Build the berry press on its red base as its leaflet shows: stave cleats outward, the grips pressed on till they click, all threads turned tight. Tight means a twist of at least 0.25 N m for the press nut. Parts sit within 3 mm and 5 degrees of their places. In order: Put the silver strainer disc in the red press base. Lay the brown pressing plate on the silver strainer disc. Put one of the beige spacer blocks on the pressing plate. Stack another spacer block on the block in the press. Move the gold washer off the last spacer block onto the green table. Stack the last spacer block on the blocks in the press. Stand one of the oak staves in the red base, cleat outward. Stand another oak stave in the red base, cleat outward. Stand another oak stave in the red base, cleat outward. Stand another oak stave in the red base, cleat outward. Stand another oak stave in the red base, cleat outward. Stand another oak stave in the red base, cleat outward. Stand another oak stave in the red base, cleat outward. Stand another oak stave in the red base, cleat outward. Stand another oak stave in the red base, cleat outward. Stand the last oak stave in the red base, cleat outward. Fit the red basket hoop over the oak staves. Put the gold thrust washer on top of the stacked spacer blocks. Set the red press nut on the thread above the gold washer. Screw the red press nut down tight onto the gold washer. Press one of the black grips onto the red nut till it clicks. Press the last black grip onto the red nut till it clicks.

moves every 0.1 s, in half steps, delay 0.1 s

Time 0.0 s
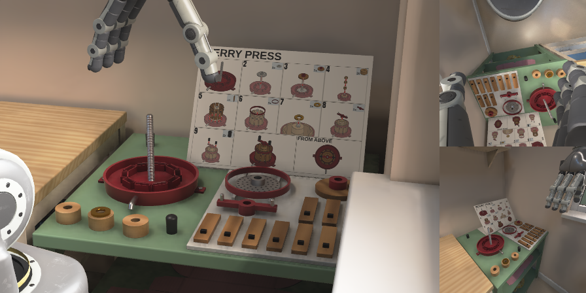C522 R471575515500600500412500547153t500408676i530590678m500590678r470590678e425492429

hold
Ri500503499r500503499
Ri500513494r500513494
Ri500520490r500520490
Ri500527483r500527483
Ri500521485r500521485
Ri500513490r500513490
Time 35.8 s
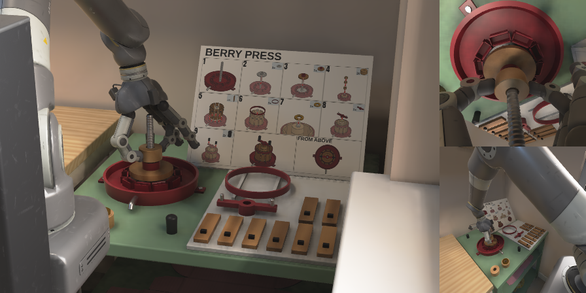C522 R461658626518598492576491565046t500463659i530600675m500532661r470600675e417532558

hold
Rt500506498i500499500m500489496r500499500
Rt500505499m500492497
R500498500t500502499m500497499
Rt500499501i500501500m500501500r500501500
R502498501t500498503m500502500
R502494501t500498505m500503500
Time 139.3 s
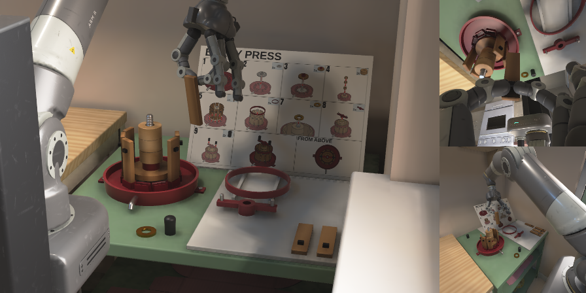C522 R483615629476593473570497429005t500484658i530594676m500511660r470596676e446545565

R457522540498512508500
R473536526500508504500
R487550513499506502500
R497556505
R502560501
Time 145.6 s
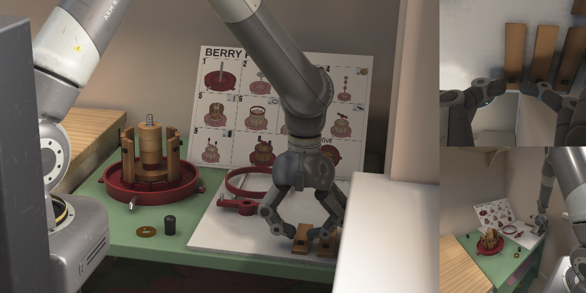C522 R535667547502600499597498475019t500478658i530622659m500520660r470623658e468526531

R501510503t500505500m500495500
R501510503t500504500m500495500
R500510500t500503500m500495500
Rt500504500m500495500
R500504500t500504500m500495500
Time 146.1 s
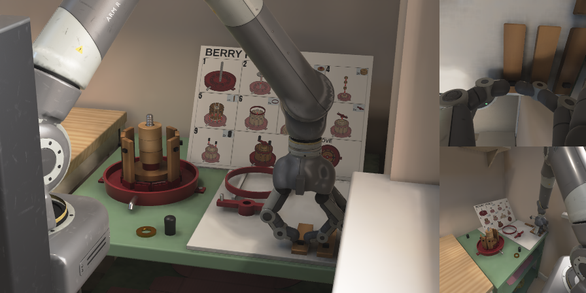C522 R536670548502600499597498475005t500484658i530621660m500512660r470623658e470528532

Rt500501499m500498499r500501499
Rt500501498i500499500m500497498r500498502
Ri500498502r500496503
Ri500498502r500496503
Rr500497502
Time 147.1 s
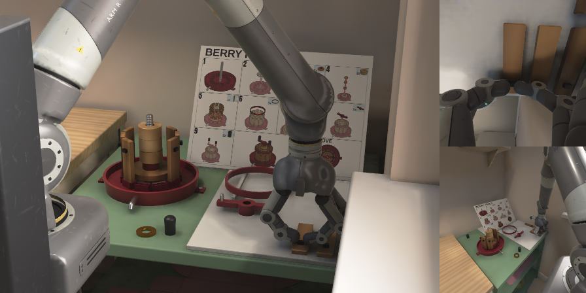C522 R536670548502600499597498475005t500484658i530617664m500512660r470615665e470528532

R500482500
R500472500
R500462500
R500456500
R500452500
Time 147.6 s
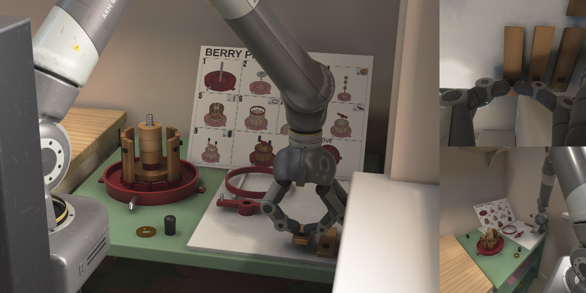C522 R536663548502600500597498475005t500484658i530617664m500512660r470616664e465524530

R500452500
R500458500
R500464500
R500468500
R500474500
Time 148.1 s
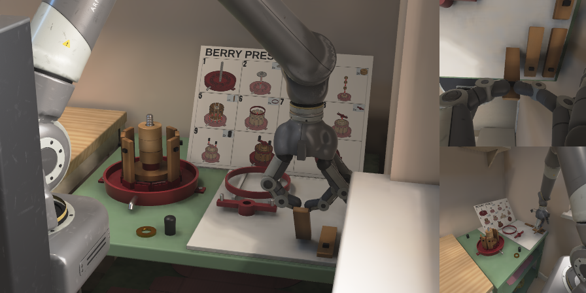C522 R536651548502600500597498475005t500484658i530617664m500512660r470616664e460519526

R500478500
R500482500
hold
hold
hold
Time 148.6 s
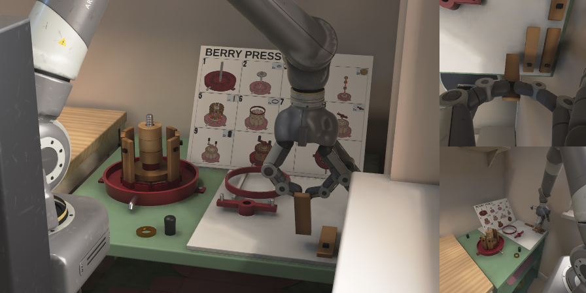C522 R536647548502600499597498475005t500484658i530617664m500512660r470616664e459518525

hold
R493494512t500503499m500496498
R484488523497500501500t500504498i500498501m500493496r500498501
R472478539495500501500t500505498i500495503m500492496r500496503
R462472552495500501500i500495504r500495503
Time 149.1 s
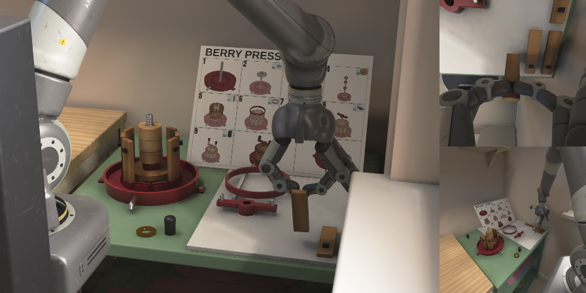C522 R533645551501600498597498475005t500484658i530613666m500512660r470613667e456517526

R454466566495500501500t500505497i500498501r500498502
R446460575492500502500
R443458580491500504500i500501499r500501499e473498514
R442458582491500504500r500499501
R443460580491500504500r500496502
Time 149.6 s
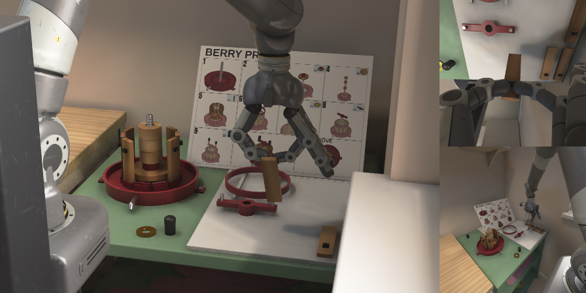C522 R519634570500600491597498475005t500484658i530604673m500511660r470608670e447516529

R440460581491500504500
R440462581491500504500
R443462580491500504500r500496502
R443464580491500504500r500495503
R442464582491498504500
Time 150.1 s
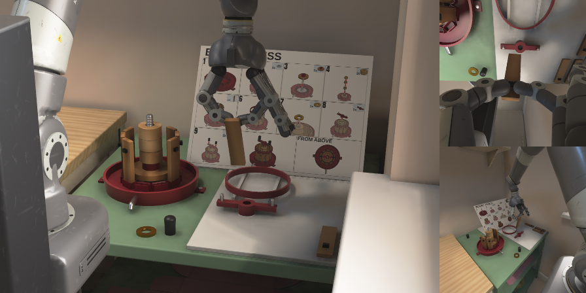C522 R503623592497598483597498474005t500484658i530603673m500511660r470603673e442519538

R441464583492498502500
R442466582492500502500
R442470582491500504500
R441472583491500504500
R440476585491500504500
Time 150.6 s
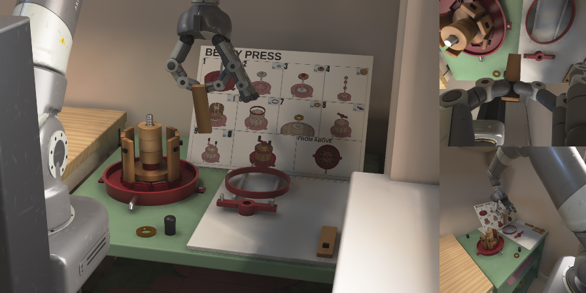C522 R486614615496597474597498475005t500484658i530603673m500511660r470599675e439528551

R439480582491500504500
R443488580493500503500
R448496576493500503500
R455512564493500503500
R464532553493500503500
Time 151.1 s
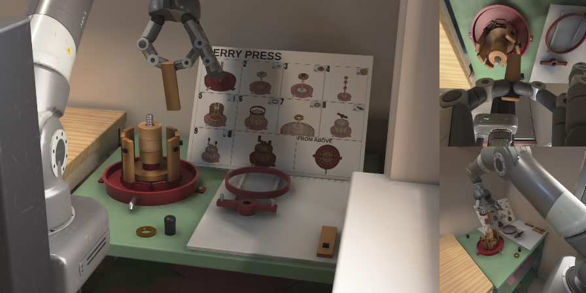C522 R470610636494594467597498475005t500484658i530603673m500511660r470599675e438547569

R477546535
R490556517496500502500
R497560505
R501560503
R500558500
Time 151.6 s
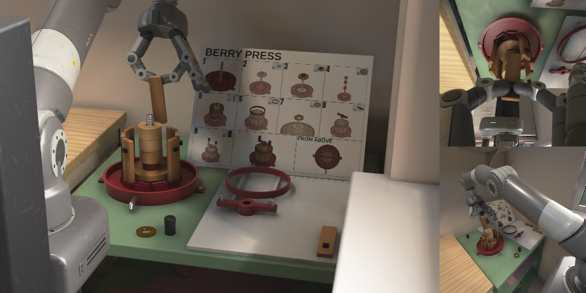C522 R465624643492593463597498475005t500484658i530603673m500511660r470599675e439557575

R501558498
R500554500
R502550501
R502546501
R500544500
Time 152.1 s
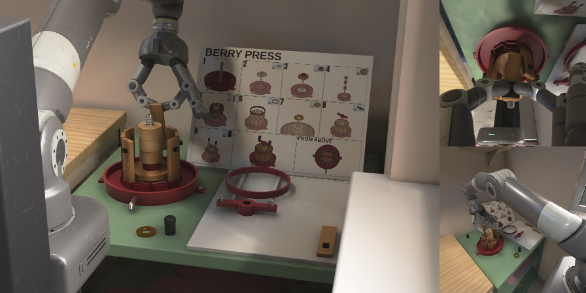C522 R465639643492593463597498475005t500484658i530603673m500511660r470599675e438560576

R500530500
R500510500
hold
hold
R501500498502502504500
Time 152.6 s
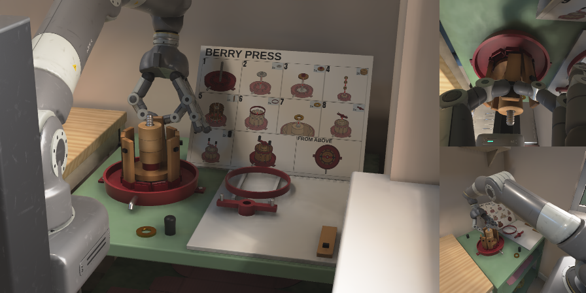C522 R465644643492593463597498475005t500484658i530603673m500511660r470599675e438561577

R501500498502504508500
R503498499501504510500
R503498499502504508500
R503500499501504505500
hold
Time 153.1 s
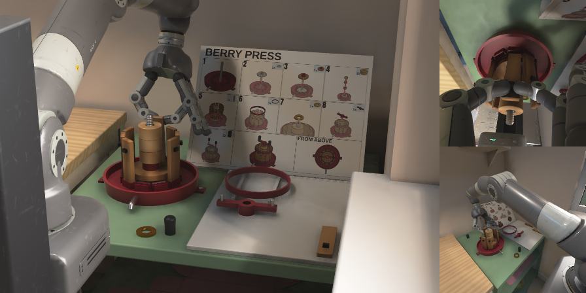C522 R466644643485593465596505472005t500484658i530603673m500511660r470599675e442561576

hold
hold
R498502499
R497506501
R497510501
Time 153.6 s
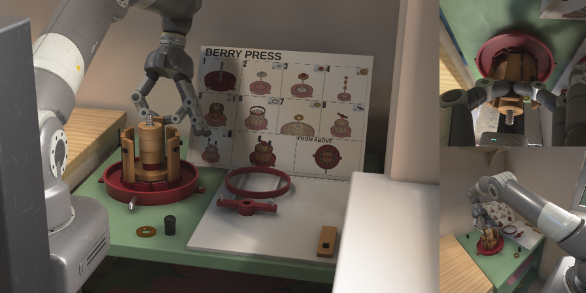C522 R465644643484592465596506471005t500484658i530603673m500511660r470599675e442561576

R500512500
R502512501
R501510503
R501510503
R501510503
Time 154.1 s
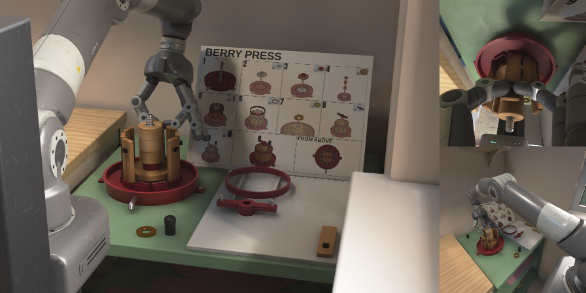C522 R465647643484592465596506471005t500484658i530603673m500511660r470599675e442563577

R502510504
R501508503
hold
R500502500
hold
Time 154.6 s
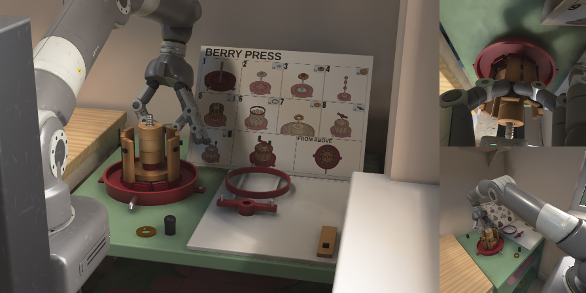C522 R466649644484592465596506471005t500484658i530603673m500511660r470599675e442564577

hold
Rt500504497i500504498m500494497
R500500500t500501499i500501499m500498499
Rt500499500i500499500m500501500
R500496500t500498500m500502500
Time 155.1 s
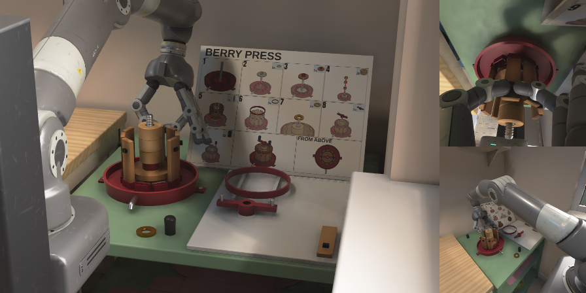C522 R466649644484592465596506471005t500483658i530604673m500511660r470599675e442564578

R501486505t500496500i500500501m500504500
R505472510t500495500i500509495m500507500r500509494
R517454494i500514491r500514491
R531442472i500513490r500516490
R550452444i500510493r500515489
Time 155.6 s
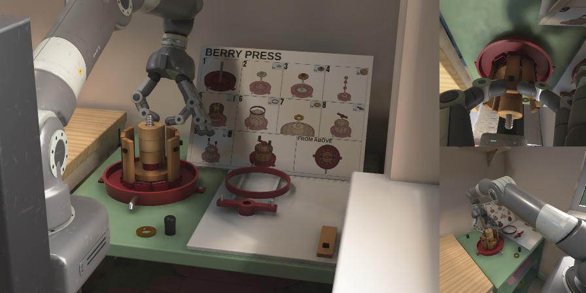C522 R468642643484593465596505471016t500479658i530613667m500518660r470610669e443561575

R562478423500498500500t500500499i500509492r500511491
R568496415500492500500i500507494r500505496
R569500413504484498500r500503497
R566504414507470497500i500502498r500505496
R566506414508458495500r500504496
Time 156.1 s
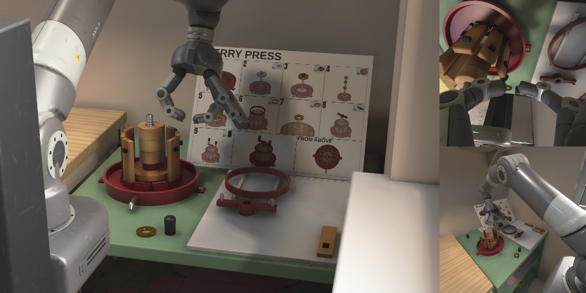C522 R486638622488594467598506480017t500479657i530624658m500519660r470621660e446541562

R565510415510454495500
R566512414512454496500
R566512414511454497500i500501500
R566514414511454497500
R563518414511454497500
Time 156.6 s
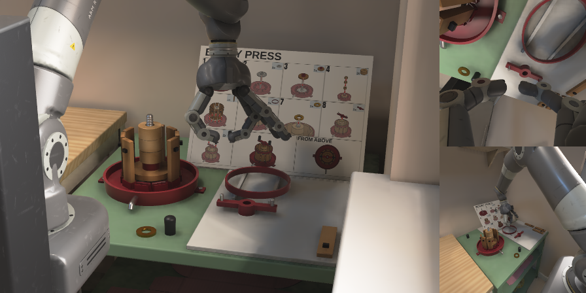C522 R505641598503597475597503524017t500479657i530625656m500519660r470625657e448526546

R564518413512454500500
R566520414511454502500
R568522415511454502500
R566524414511454502500
R566524414511454504500
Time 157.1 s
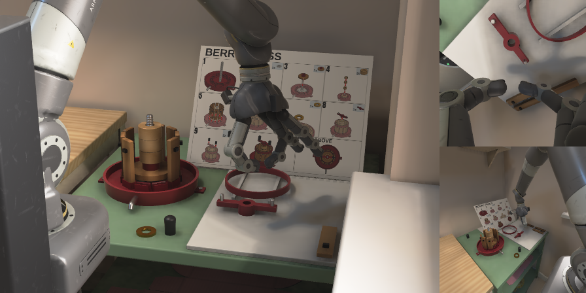C522 R523647575510599489576499565017t500479657i530625657m500519660r470625657e456520530

R567528416510454506500
R567532416509454508500
R564538417509454508500
R561544422508456507500
R548560440506462506500
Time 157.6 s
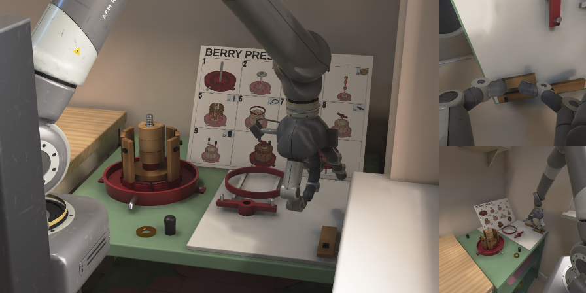C522 R541656552505600502541496591017t500479657i530625657m500519660r470625657e473523517

R533568461506472506500
R517544480503484502500
R504514493
hold
hold
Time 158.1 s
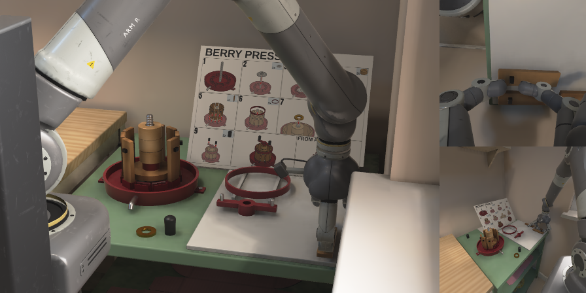C522 R547667545502600505524494597017t500479657i530625657m500519660r470625657e482528513

R500506500500502500500t500504500m500496500
R497512501m500495500
R497512501500502500500t500504501m500495500
R500508500t500504501m500495500
R500506500m500495500
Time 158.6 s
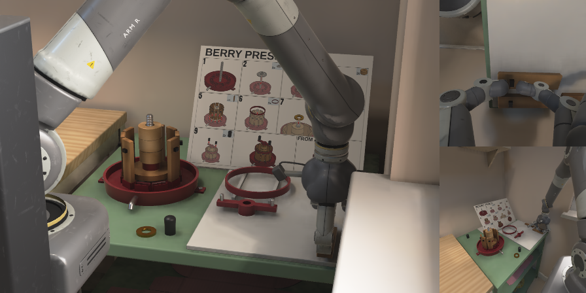C522 R547670545502600505525494597009t500482658i530625657m500514660r470625657e483529514

Rt500504500m500495500
Rt500504500m500495500
Rt500500499m500499499
Rt500501498i500497503m500496497r500495504
R500502500i500494505r500493506
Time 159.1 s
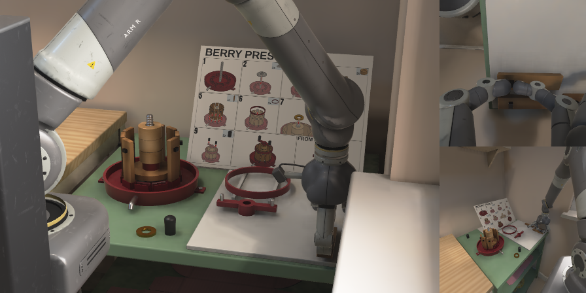C522 R547670545502600505525494597002t500485658i530625657m500510660r470624657e483529514

Rt500503499i500492506r500493506
Ri500493506r500493506
Ri500492506r500492506
R497500501t500502499i500492505m500496499r500492506
R486496503i500497502r500494504
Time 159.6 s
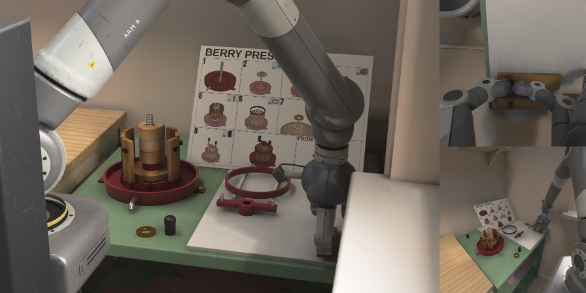C522 R547670545502600505525494597001t500485658i530613666m500510659r470613666e483529514

R473492507i500496502r500496503
R455492513500498500500i500495503
R444498515
R451504512
R463506508r500501499
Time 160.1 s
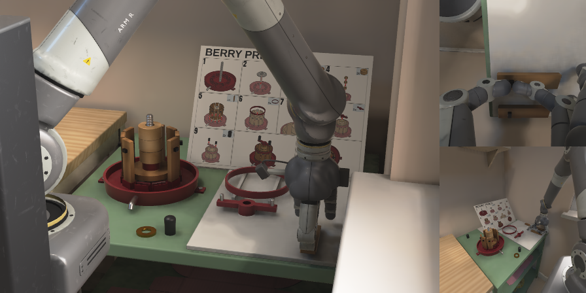C522 R536669548502600505525494597001t500485658i530606670m500509660r470608670e477525515

R481504505
hold
Rr500498501
hold
Rm500497498
Rt500501500m500499500r500501500
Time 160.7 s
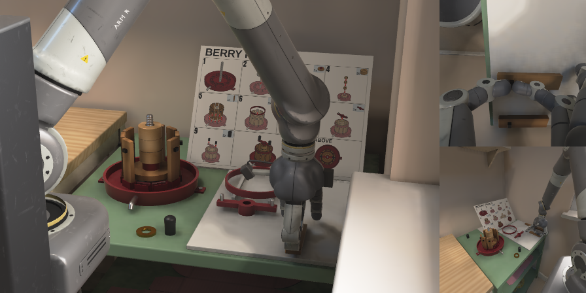C522 R532670549502600505525494597001t500485658i530606671m500509660r470608670e476524515

R500500500t500499500m500501500r500502499
R500498500t500497500m500502500
R498496499t500496500m500504500
R497484498500506500500t500492500i500507496m500510500r500506496
R491474495500516500500t500494500i500513491r500511492
R482468487499540502500i500514490r500512491
R472468481499560502500t500499500i500511492r500509492
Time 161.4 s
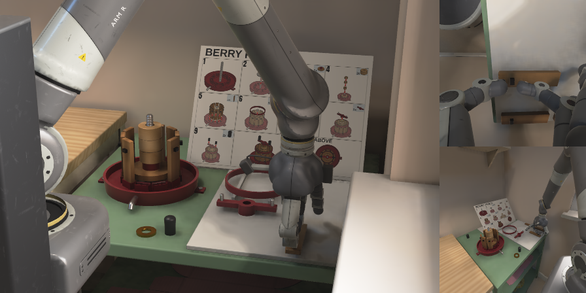C522 R531666548502600505534494594017t500478658i530615665m500519660r470616664e471521515

R471468478497568501500i500507494r500506495
R469472477497570501500r500503497
R475478483499572502500i500503497r500505496
R485486486499570502500i500503497
R504502500498570503500i500505496r500502498
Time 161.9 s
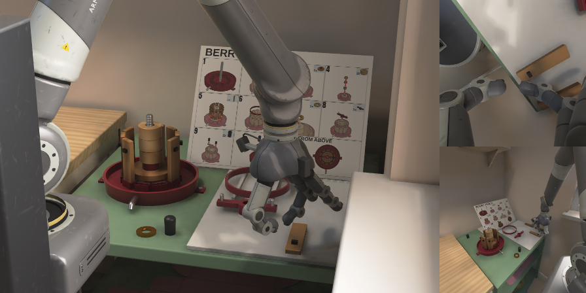C522 R524658542504600502585496553019t500478658i530621660m500520660r470623658e460515516

R523518516498570503500e522520534
R534524525499570502500i500503497
R534524525502568501500
R526530523502556501500
R523534516500540500500
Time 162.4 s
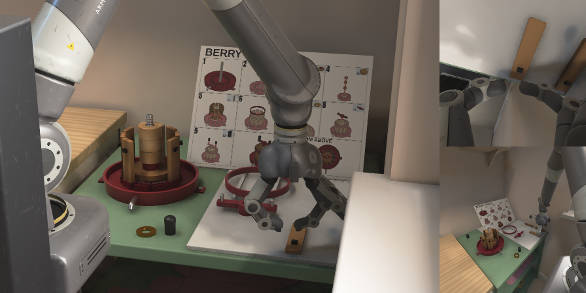C522 R530663547502600500599498489019t500478658i530624657m500520660r470624657e466523527

R514524508500520500500
hold
R498498499501500498500
hold
R500502500t500504500m500496500
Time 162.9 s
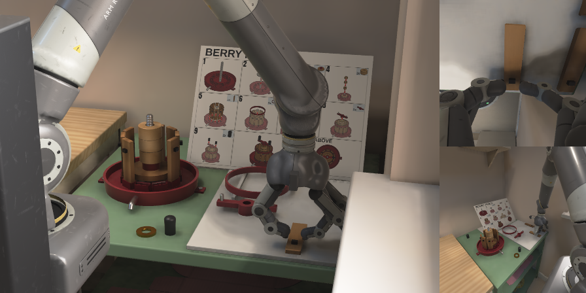C522 R533667548502600500597498475019t500478658i530624657m500520660r470624657e468525529

R500506500500500500500t500505500m500495500
R501510498t500505500m500495500
R501512498t500504500m500495500
R498510499t500503500m500495500
R497506501t500503500m500495500
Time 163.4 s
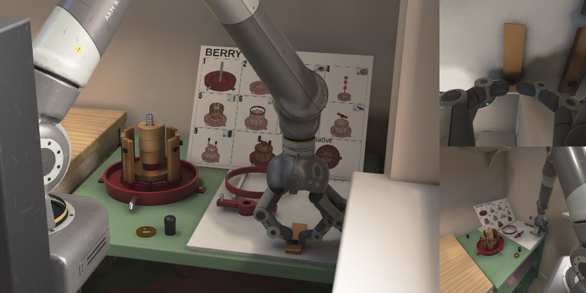C522 R533670548502600500597498475007t500483658i530624657m500514660r470624657e469526530

R500504500t500504500m500495500
Rt500500499i500499501m500497499r500499501
Ri500494505m500497498r500495505
Rt500501498i500493506r500493506
Ri500492506r500495504
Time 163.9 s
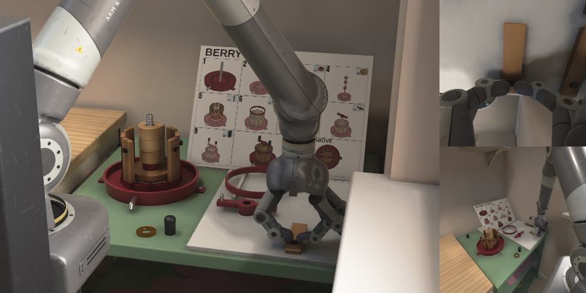C522 R533670548502600500597498475005t500483658i530620661m500512660r470620661e469526530

Ri500493506r500498502
Ri500494504r500501499
hold
Ri500499500
R499498502i500497502r500498502
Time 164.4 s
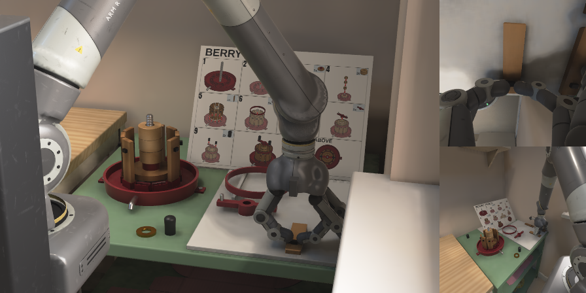C522 R533670548502600500597498475005t500483658i530613666m500512660r470617664e469526530

R499492502
R500482500
R500472500r500500499
R498462499
R500456500r500499500
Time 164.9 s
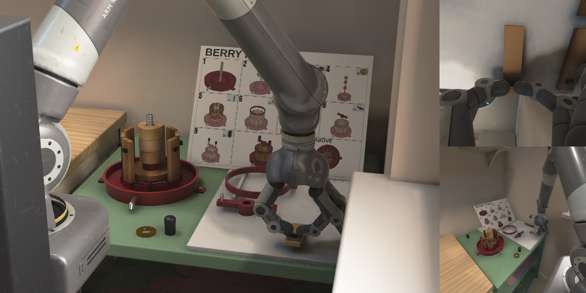C522 R533664548502600500597498476005t500483658i530610668m500511660r470614665e466523528

R500454500r500496503
R500454500
R500458500
R500462500
R500468500
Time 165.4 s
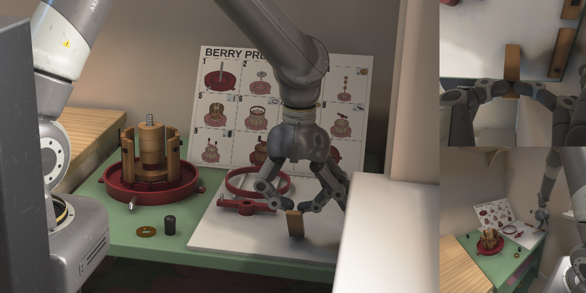C522 R533652548502600500597498475005t500483658i530610668m500511660r470610668e460518524

R500474500
R500478500
R502482501
R500490500
hold
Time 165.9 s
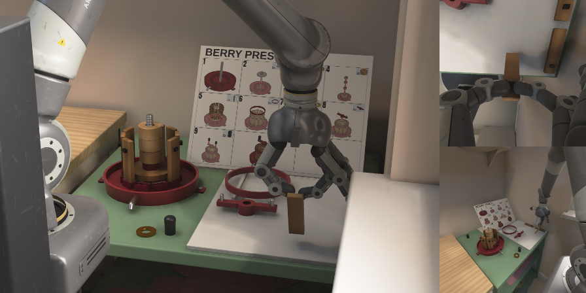C522 R533647548502600500597498476005t500483658i530610668m500511660r470610668e458517522

hold
R494490506t500503499m500496498
R488478516497498501500t500504498i500496502m500493497r500497502
R480460525495494501500t500505498i500492505m500493496r500494504
R471448536495490501500i500492505m500492496r500493504
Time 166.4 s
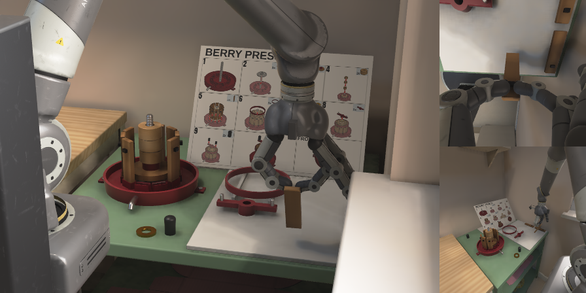C522 R530642551501600498597498478005t500483658i530606670m500511660r470608670e455515522

R460444551492488502500i500492505r500494504
R448444564491486504500i500494503r500495503
R442446573491486504500r500495502
R441448574492486502500i500497501r500498501
R439452575490486501500i500497501r500497501
